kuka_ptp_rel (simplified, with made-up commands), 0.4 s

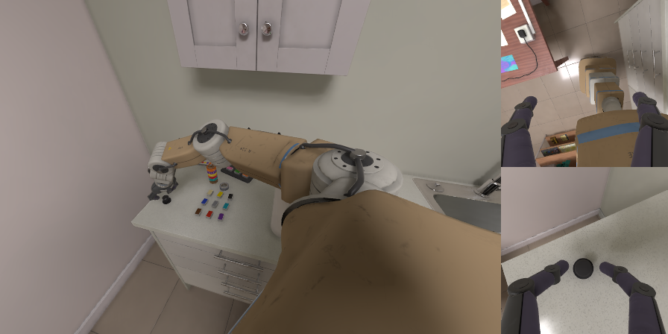R joints 83 20 -119 43 -39 -5 -134, 638 -349 50, 51 -12 -85, -23 -97 0, 41, tips 0 -30 146, 0 28 147. L joints 158 13 -115 95 -83 64 -110, 304 167 456, 0 0 -100, 0 -100 0, 126, tips 0 75 146, 0 -74 147. Torso joints 639. Base. Head -61 38. Camera 59 -76 611, 38 -68 -62, -87 -49 0

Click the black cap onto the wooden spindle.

R: PTP_REL {A1 -3.07, A2 -2.45, A3 -0.74, A4 -5.59, A5 2.16, A6 1.87, A7 -0.89}
R: GRIP(22.4)
R: SET_thumb({thumb_x 0.0, thumb_y 5.5, thumb_z -1.2})
R: SET_index({index_x 0.0, index_y -7.7, index_z -1.2})
